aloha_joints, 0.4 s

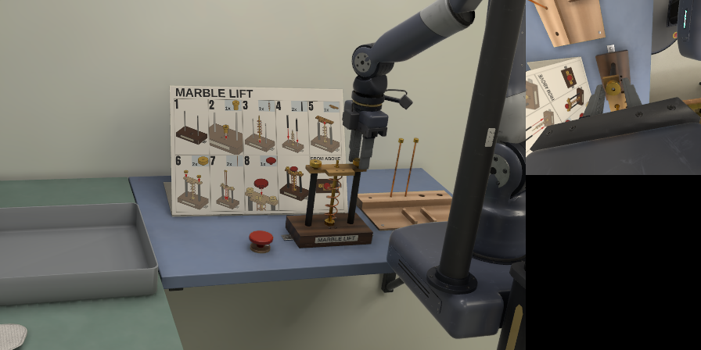R joints -30 19 110 0 51 114, 346 169 183, 0 0 -100, -99 -12 0, 34. Torso joints 531. Base. Camera -1137 889 805, 87 -30 -38, -29 -95 9
[-0.532, 0.328, 1.920, -0.002, 0.894, 1.986, 0.31, 0.531, 0.000, 0.000, 0.000]

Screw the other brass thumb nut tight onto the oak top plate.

[-0.533, 0.327, 1.924, -0.004, 0.889, 1.014, 0.31, 0.531, 0.000, 0.000, 0.000]
